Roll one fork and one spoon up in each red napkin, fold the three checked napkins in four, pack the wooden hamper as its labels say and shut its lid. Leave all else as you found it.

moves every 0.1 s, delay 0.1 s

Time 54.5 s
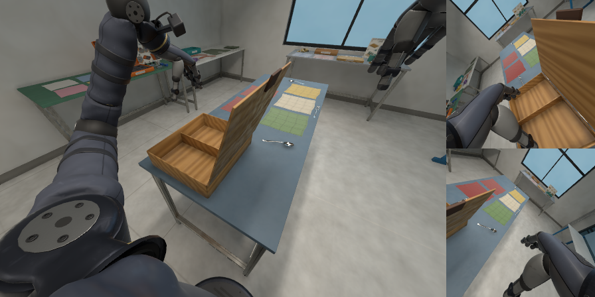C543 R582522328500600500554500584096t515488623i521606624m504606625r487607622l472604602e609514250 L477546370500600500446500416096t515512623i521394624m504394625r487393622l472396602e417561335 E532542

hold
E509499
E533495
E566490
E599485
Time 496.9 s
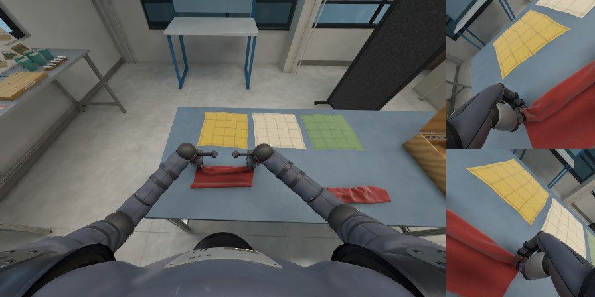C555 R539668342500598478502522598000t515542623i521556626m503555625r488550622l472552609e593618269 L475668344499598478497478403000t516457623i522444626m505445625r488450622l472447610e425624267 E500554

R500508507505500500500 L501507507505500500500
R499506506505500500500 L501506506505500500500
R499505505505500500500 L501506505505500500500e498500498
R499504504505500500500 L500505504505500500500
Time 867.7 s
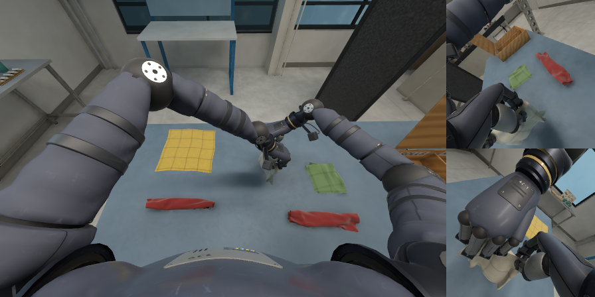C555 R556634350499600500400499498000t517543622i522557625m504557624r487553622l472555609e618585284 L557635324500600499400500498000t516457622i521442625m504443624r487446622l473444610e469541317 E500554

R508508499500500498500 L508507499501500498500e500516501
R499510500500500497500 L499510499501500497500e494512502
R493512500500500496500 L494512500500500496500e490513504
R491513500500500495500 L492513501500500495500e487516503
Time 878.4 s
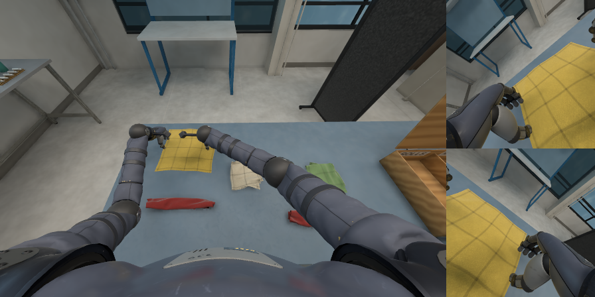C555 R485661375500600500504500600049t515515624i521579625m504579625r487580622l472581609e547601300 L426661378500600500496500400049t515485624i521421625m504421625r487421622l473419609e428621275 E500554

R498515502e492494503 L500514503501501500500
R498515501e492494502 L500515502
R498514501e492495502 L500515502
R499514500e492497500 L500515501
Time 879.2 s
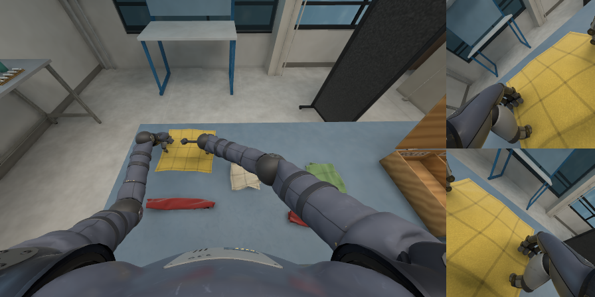C555 R484674376500600501505499600049t515515624i521579625m504579625r487580622l472581609e540597301 L426674379500600501495501400049t515485624i521421625m504421625r487421622l473419609e430621276 E500554

R500502500
hold
hold
Rt501502500i500498500m500498500r500498500l500498500 Lr500503500l500503500
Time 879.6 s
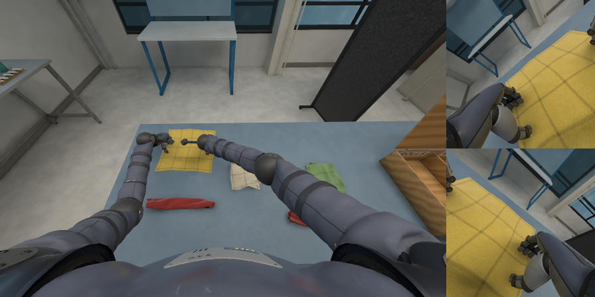C555 R483674377500600501505499600049t514515624i521579625m504579625r487580622l472581609e539597302 L425674380500600501495501400049t515485624i521421625m504421625r487421622l473419609e430621277 E500554

Rt501506500m500499500r500494500l500494500 Lt501494500i500503500m500502500r500506500l500506500
Rt501511499i500495500m500498500 Lt501488499i500506500m501503500
Rt502515498i500493499m500497499 Lt501484498i500507499m501504499
Rt501513498i500493499m500496499r500497500l500497500 L500502500t501486497i500507499m500505499r500504500l500503500
Rt501509499i500494500m500495500r500496500l500496500 Lt501492498i500506499m500505499r500505500l500505500
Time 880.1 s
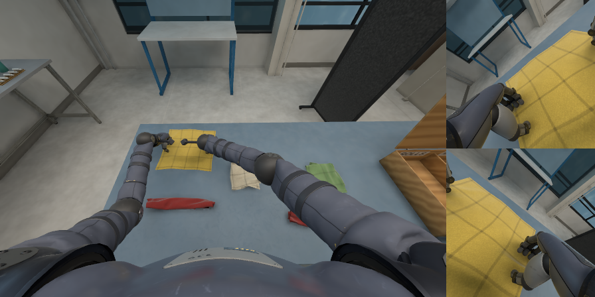C555 R483675377500600501505499600036t515525623i521574625m504577625r487574622l472576609e539597302 L426675380500600501495501400034t515475624i521427625m504424625r487426622l473424609e430621277 E500554

Rt500505499i500495500m500495500r500496500l500496500 Lt500496499i500505500m500505500r500505500l500505500
Rt500505499i500495499m500495500r500496500l500496500 Lt500497500i500504500m500504500r500504500l500504500
Rt500504499i500495499m500496500r500496500l500496500 Lt500497500i500503500m500503500r500503500l500503500
Rt500504500i500496500m500497500r500496500l500496500 Lt500495500i500504500m500503500r500503500l500503500
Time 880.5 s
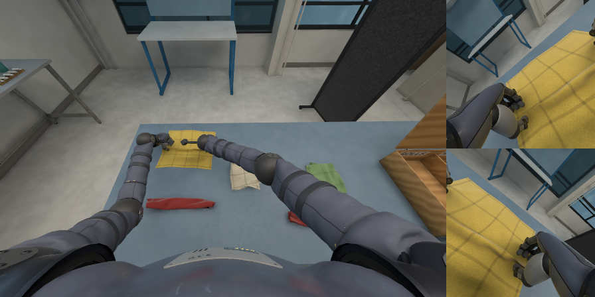C555 R483675376500600501505499600020t516534622i521567624m504570624r487569622l472571609e539597301 L426675380500600501495501400020t516467622i521433624m504430624r487432622l473430609e430621276 E500554

R500501500501500500500t500503500i500497500m500497500r500497500l500497500 Li500504500m500503500r500503500l500503500
Rt500503500i500497500m500497500r500497500l500497500 Lt500496499i500504499m500504500r500503500l500503500
Rt500503499i500497500m500497500r500497500l500497500 Lt500496499i500504499m500504500r500504500l500504500
Rt500503499i500497500m500497500r500497500l500497500 L500501500501500500500t500496499m500504500
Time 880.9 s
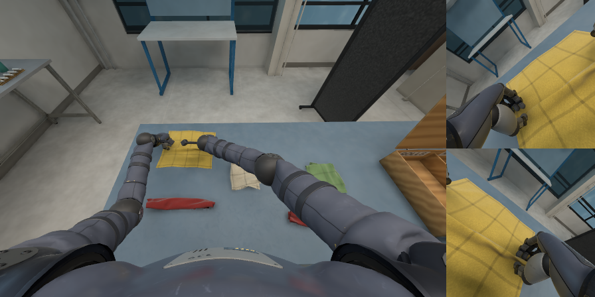C555 R483675376500600502505498600011t516538621i521563624m504566624r487565622l472567609e539597301 L426675380500600501495501400011t516462622i521438624m504434624r487436622l472434609e430621276 E500554

Rt500503499i500497500r500497500l500497500 Li500503500l500503500
Rt500503500i500497500m500498500 Lt500498500m500502500r500502500
Rm500498500r500498500l501498500 Lt500498500i500502500r500502500l500502500
Rt500502500i500498500r500498500 Lt500497500i500502500m500502500r500503500l500502500
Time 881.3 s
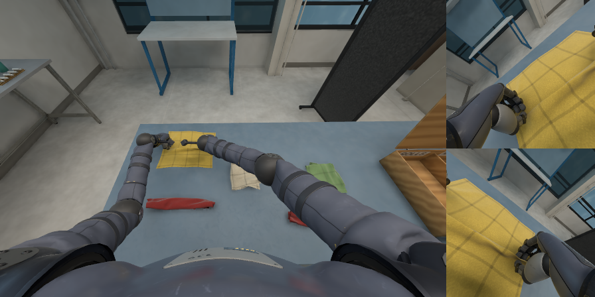C555 R483675376500600502505498600004t517542621i521559624m504563624r487561622l472563609e539597301 L426675380500600502495502400003t516458621i521441624m504439624r487439622l472438609e430621276 E500554

Rt500503500i500497500m500498500r500497500l500498500 Li500502500m500502500l500502500
Rt500503499i500497499m500498500l500498500 Lt500498500i500502500m500502500r500502500l500502500
Rt500503499i500497499m500497500r500498500l500497500 Lt500498499i500503499m500502500r500502500l500502500
Rt500504499i500496499r500498500 Lt500497499m500502500r500502500l500502500
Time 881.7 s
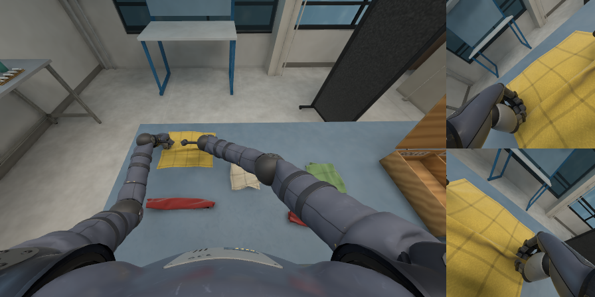C555 R483675377500600502505498600002t517543621i521558624m504561624r487559622l472561609e539597301 L426675380500600502495502400000t516456621i521443624m504441624r487442622l472440609e430621276 E500554

L500500500m500502500l500502500
Rm500498500l500499500
Rt500504499i499495499r500499500l500499500 Li500503500r500501500
Rt500505499m500498500l500499500 Lt500497499
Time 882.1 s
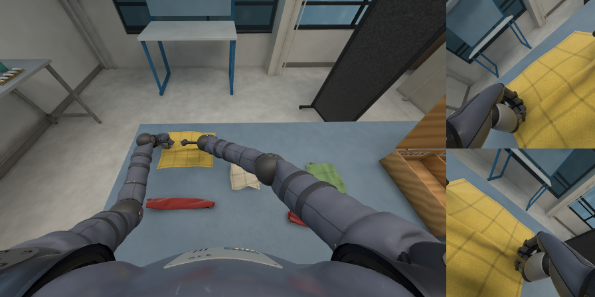C555 R483675377500600502505498600000t516543622i521558625m504558624r487556622l472558609e539597301 L426675380500600502495502400000t516455621i521444624m504443624r487445622l472443609e430621276 E500554

R501501500r500499500l500499500 Lm500501500r500501500l500501500
Rt500506498i500494498m501497499r500498500l500498500 Lt500496499i500504499r500501500
Ri500493498 Lm500501500r500501500l500501500
Rt500506498 Lm500501500r500501500l501501500
Lt501496499i499504499m500501500r500501500l501501500
Lm500501500r500501500l500501500
Rr500499500l500499500 L500502500t501495499i499505499m500501500r500501500l500501500
Lt501495498i500505498m500501500r500502500l500501500
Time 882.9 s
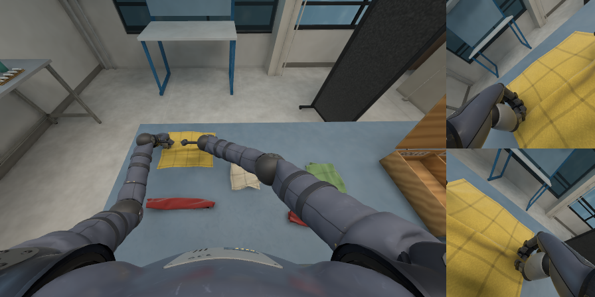C555 R483674377500600502505498600000t516543622i521558625m505558624r487554622l472556609e539597302 L426675380500600502495502400000t516455621i521445624m504445624r487446622l473445609e430621276 E500554

R500502500 Lt501494498i500505498m500502500l500502500
Rm500497499
hold
Rt500508497i500492497 Lt501493497i500506498
R500501500 L500501500
R500500500 L500500500m500501499
hold
R501499500 L500499500
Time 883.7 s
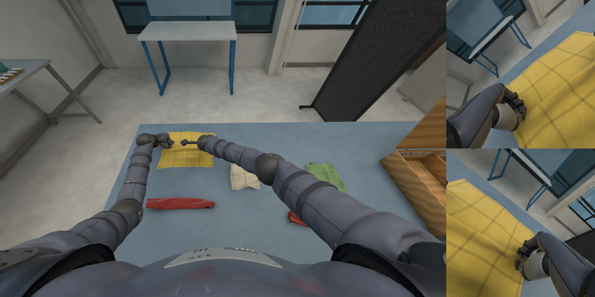C555 R483674376500600502505498600000t517544622i521558625m504557625r487553622l472555609e539597301 L426675379500600502495502400000t516454621i521445625m504447624r487448622l472447609e430621276 E500554

hold
hold
hold
Lt499505503i500501501m500500502r500504500l500504500
Lt499504503i500503501m500502502r500505500
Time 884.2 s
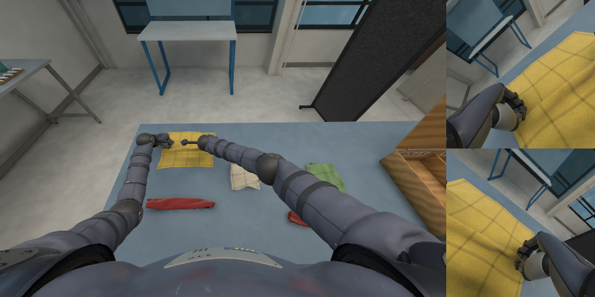C555 R484674376500600502505498600000t517544622i522558625m504557625r487553622l472555609e540597301 L426674379500600502495502400000t516454622i521445625m504447624r487449622l472447609e430621276 E500554

L500499500t500502502i500504500m500503501
L500499500t500497501i500506500m500505500
Lt500495500i500506499m500505500
Li499506499
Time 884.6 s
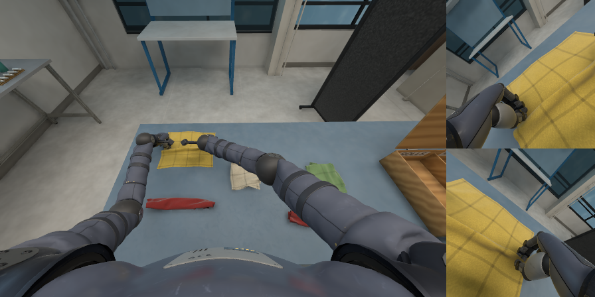C555 R483674376500600502505498600000t517544622i522558625m504558625r487553622l472555609e540597301 L425674379500600502495502400000t515458625i522448626m504450626r487453622l472451609e430621276 E500554

Lt501493497i499505498m500502498
R500499500 Lt501485495i498509497m500505497
R500496500 L500497500t502479493i498512496m500507497
R500492500 L500492500
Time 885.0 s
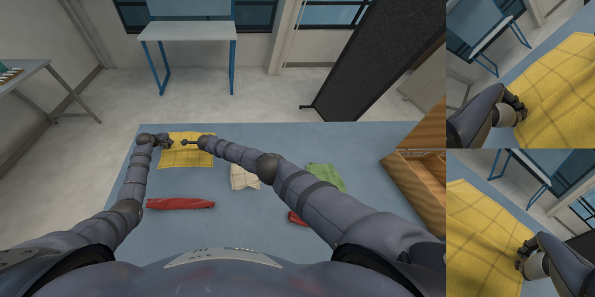C555 R483674376500600502505498600000t517544622i522558625m504558625r487553622l472555609e540597301 L425674379500600502495502400000t514456625i521448626m504451626r487453622l472451609e430621276 E500554

R500489499 L500489499t503481493
R501488498 L501487498499500500500
R501487499499500500500 L501486498t502499499i501501499m501497499r500496500l500498500
R500486499 L500486499499500500500t502501499i501500500l500496500
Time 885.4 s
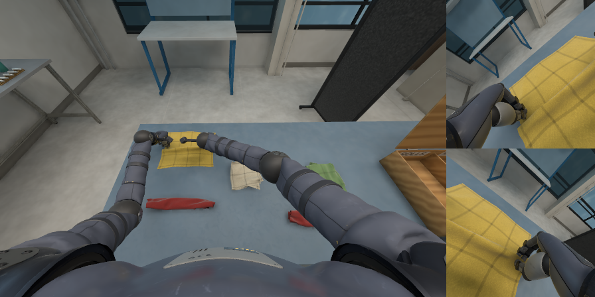C555 R483670376500600502505498600000t517544622i522558625m504558625r487553622l472555609e543597303 L426670379500600502495502400000t513456625i520449626m503452626r487453622l472451609e429621275 E500554

R500486499499500500500 L499487499
R500487499e506492507 L500487500499500500500t501496499i500501500m501500500
R500489499499500500500e505489508 L500488499t502488496i499504498m500502499
R501491499e504491507 L500490499m500503499
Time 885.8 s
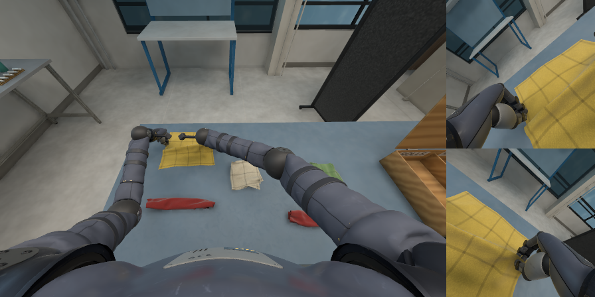C555 R483663375500600501505499600000t517544622i522558625m504558625r487553622l472555609e546595305 L426664379500600500495500400000t514459625i521450626m504449625r487449622l472447609e429621275 E500554

L500495499
Lt503488495i500507497
hold
Lt503487495i499508497m501503498
R499499500 Lt502486495i498509497m501504498
hold
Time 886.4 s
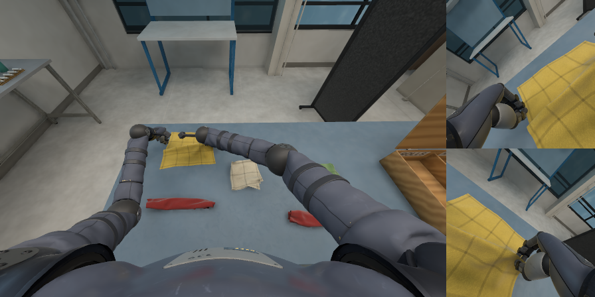C555 R484662375500600500505500600000t517544622i522558625m504558625r487553622l472555609e547592306 L426662378500600500495500400000t514456624i522449626m504450625r487449622l472447609e428621276 E500554

Lt503487495
Lt502490496i500507497m500503498
Lt502491497m500503499
Lt502489496
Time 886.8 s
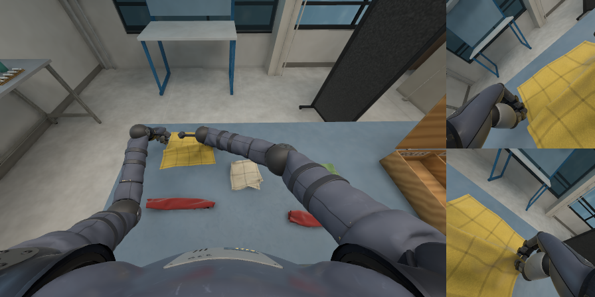C555 R483662375500600500505500600000t517544622i522558625m504558625r487553622l472555609e547592306 L426662378500600500495500400000t514456624i521449626m504449625r487449622l472447609e428621276 E500554

Lt503487495i499508497m500504498
Lt503488496
hold
Lt502489496i499508497
Lt502490497i499507498m501503499
hold
Lt502492497i499506498m500502499
Lt502497498i499503498m500501499
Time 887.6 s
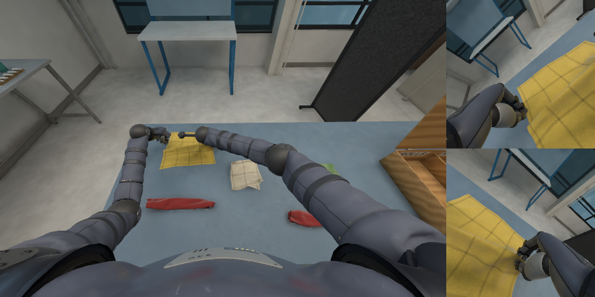C555 R483662375500600500505500600000t517544622i522558625m504558625r487553622l472555609e547592306 L426662378500600500495500400000t514456624i521448626m504449626r487449622l472447609e428621276 E500554

Lt502497499
Lt502492497i500504498m500502499
Lt503488496i500505498m500503499
Lt503489496i500504498m500502499
Lt502494498i500501499m500501499
Lt502494499m500501500
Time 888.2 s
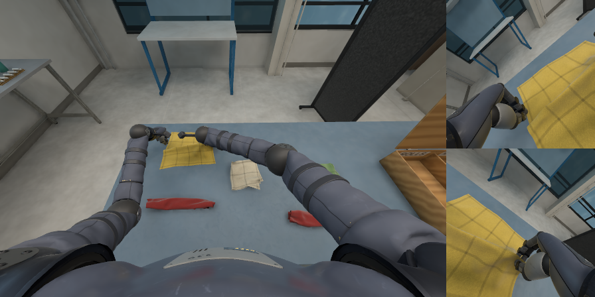C555 R483662375500600500505500600000t517544622i522558625m504558625r487553622l472555609e547592306 L426662378500600500495500400000t513458625i521451625m504450625r487449622l472447609e428621276 E500554

Lt502493498
Lt502494498
Lt502497499i500499500m500500499
hold
Lt502494499i499500500
Lt502492498i499502499m500501500
Lt502490497m500502500
hold
Lt503493498i500502499
Lt503494498i500501499m501501499
Lt503495498
hold
Lt503491497i500503499m500502499
Lt503489497
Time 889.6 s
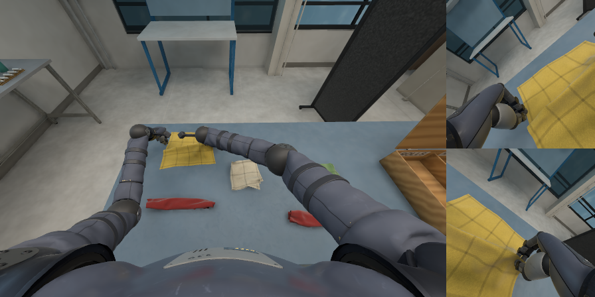C555 R483662375500600500505500600000t517544622i522558625m504558625r487553622l472555609e547592306 L426662378500600500495500400000t513458624i521451625m504450625r487449622l472447609e428621276 E500554

hold
Lt502492498i499502499
Lt502495498i499501499m500501499
Lt502494498
Lt503491497i500503499m500502499
Lt503488496i500504498m500503499
hold
Lt503492498i500502499m500502500
Lt503494499i500501500m500501500
Lt502496499i500499500
Lt502498499i500499500m501500499
Lt502497499
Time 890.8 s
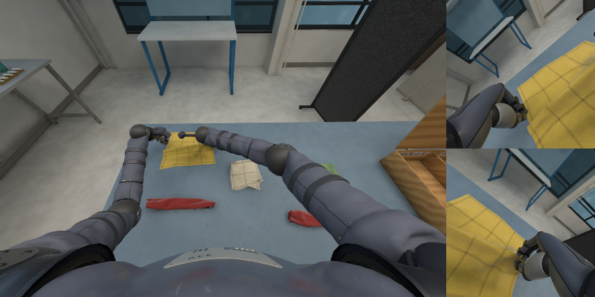C555 R483662375500600500505500600000t517544622i522558625m504558625r487553622l472555609e547592306 L426662378500600500495500400000t513458625i521451625m503450626r487449622l472447609e428621276 E500554

Lt502494498i500501499m500501499
Lt503491497i499502499m500502499
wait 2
Lt503488496i500504498m500503499
hold
Lt503489497i500503499m500502499
Lt503494499i499500500m500501500
Lt503495499
Lt503494498i500501499
Lt503494498
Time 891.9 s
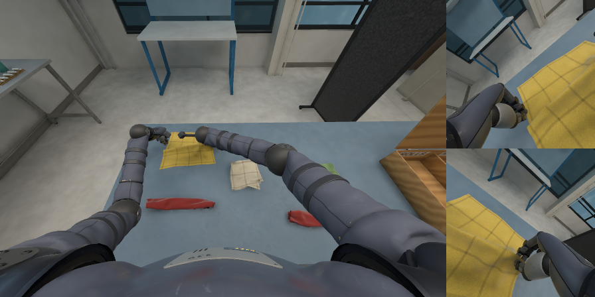C555 R483662375500600500505500600000t517544622i522558625m504558625r487553622l472555609e547592306 L426662378500600500495500400000t513458625i521451625m504450626r487449622l472447609e428621276 E500554

hold
Lt503495499
Lt502496499i500499500m500501499
hold
Lt502496499
Lt503495499i499500500
hold
Lt503492497i500501499
Li500502499m501501499
Lt503492497i500503499m501502499
Lt503490497i500503499
Lt503488496i500504498m500503499
hold
Lt503493498i499502499m500502499
Lt503494499i499500500
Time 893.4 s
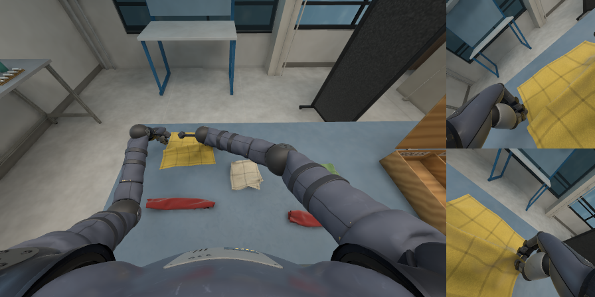C555 R483662375500600500505500600000t517544622i522558625m504558625r487553622l472555609e547592306 L426662378500600500495500400000t513458624i521452625m504450625r487449622l472447609e428621276 E500554

hold
Lt503491497i500502499
Lt503493497i500502499
Lt503493498
Lt503492498i500502499
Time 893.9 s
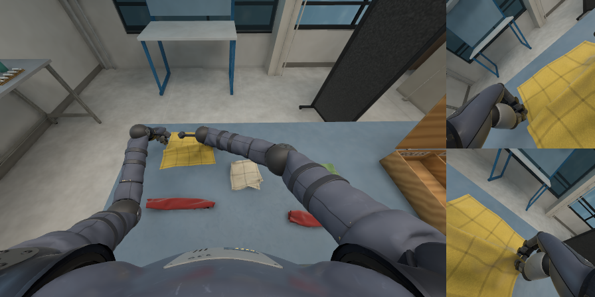C555 R483662375500600500505500600000t517544622i522558625m504558625r487553622l472555609e547592306 L426662378500600500495500400000t513458625i521452625m504450625r487449622l472447609e428621276 E500554

Lt503491497
Lt503493498i500501499
Lt503495499i499500500m500501500
hold
Lt503493498i500501499
Lm500502499
hold
Lt503496499i500500499m500501499
Li500499500
hold
Lt503495499i499500500
hold
Lt503492497i500502499m501502499
hold
Lt503491497
Lm500502499
Lt503492498
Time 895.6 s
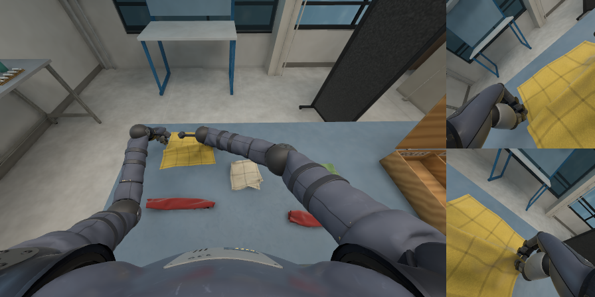C555 R483662375500600500505500600000t517544622i522558625m504558625r487553622l472555609e547592306 L426662378500600500495500400000t513458625i521452625m504449625r487449622l472447609e428621276 E500554

Lt503493498
Li500501499
Lt503494498
hold
Lt503493498
Lt503492498
hold
Lt503493498
Lt503494499i499500500m500501500
hold
Lt503495499
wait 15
L501502499t502496498i500500499m500501499r500499500
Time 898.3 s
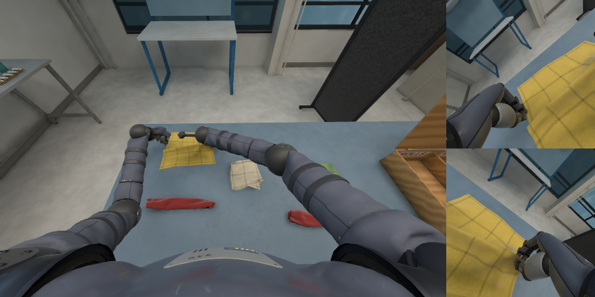C555 R483662375500600500505500600000t517544622i522558625m504558625r487553622l472555609e547592306 L426662378500600500495500400000t513458625i521450625m504449626r487449622l472447609e428621276 E500554

L503504497t502498499i501497501m500500499r500498500l500499500
L504507496t502508500i500490501m500491500r500492500l500493500
L504508496501500501500t502503500i500491501m500496500r500496500l500496500
L503509496t501510500i500490499m500490500r500492499l500490500
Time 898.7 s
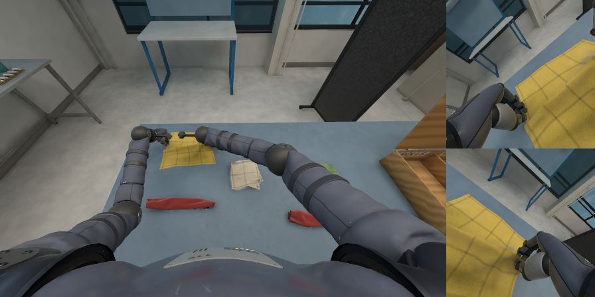C555 R483662375500600500505500600000t517544622i522558625m504558625r487553622l472555609e547592306 L427664377500600500495500400002t514461625i521445626m504445625r487444622l472443609e429621274 E500554

L503509496501500500500t501502500i500498499m500498500r500497500l500497500
L502510498t500510500i500492499m500491500r500490500l501492500
L501511499t500514500i500486500m500486500r500486500l501489500
L500510500i500487500r500487500
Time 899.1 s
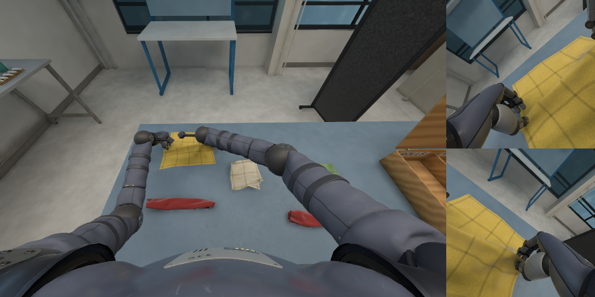C555 R483662375500600500505500600000t517544622i522558625m504558625r487553622l472555609e547592306 L428668376500600501495501400018t515470625i521436625m504437625r487436622l472435610e430623272 E500554

L500511500i500493500l500491500
L500510500
L500509500
L500508500
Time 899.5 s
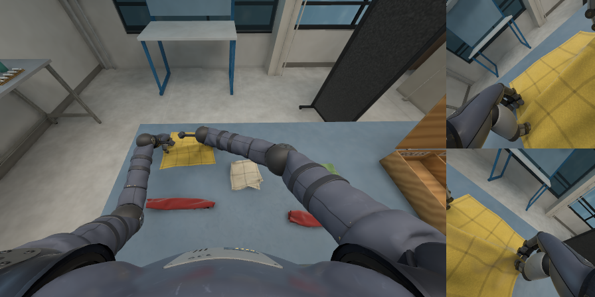C555 R483662375500600500505500600000t517544622i522558625m504558625r487553622l472555609e547592306 L427673376500600501495501400039t515480625i521426625m504426625r487426622l473424610e431623272 E500554

L500506500
L500503500
L500502499
hold
hold
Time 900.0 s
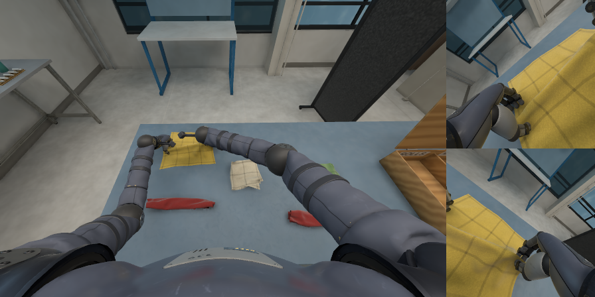C555 R483662375500600500505500600000t517544622i522558625m504558625r487553622l472555609e547592307 L427675376500600502495502400039t515480624i521426625m504426625r487426622l473424610e431623273 E500554

Lt501496500i500501500m500501500r500506500l500506500
Lt501490498i500504499m500502499
Lt501484497i500507499m500504499
L500502500501500500500t501485496i500507499m500504499r500502500
Lt501490498i500506500m500504500r500502500l500502500
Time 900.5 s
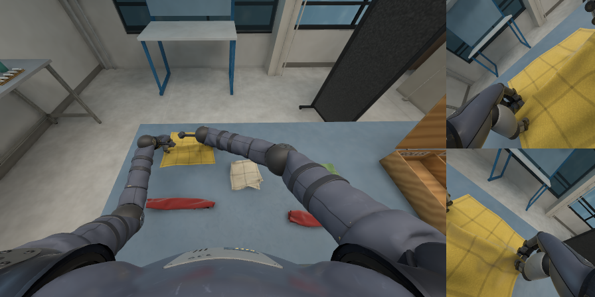C555 R483662375500600500505500600000t517544622i522558625m504558625r487553622l472555609e547592306 L427675376500600501495501400027t515471623i521430624m504428624r487431622l473429610e431623273 E500554

Lt501494499i500505499m500504500r500503500l500503500
Lr500503500l500504500
Lt500496499i500504499m500504499r500504500l500504499
L500500500501500500500m500503500
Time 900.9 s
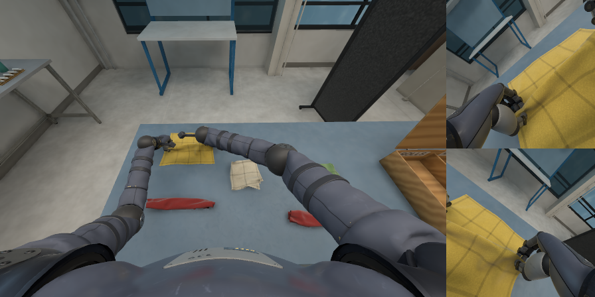C555 R483662375500600500505500600000t517544622i522558625m504558625r487553622l472555609e547592306 L427675376500600502495502400011t517460621i521437624m504433624r487434622l472432610e431623272 E500554

Lt500497499i500503500m500503500l500502500
Lt500497499r500502500
Lt500496499i500504499m500502500l500502500
Lr500502500
L500500500t500496499i500505499
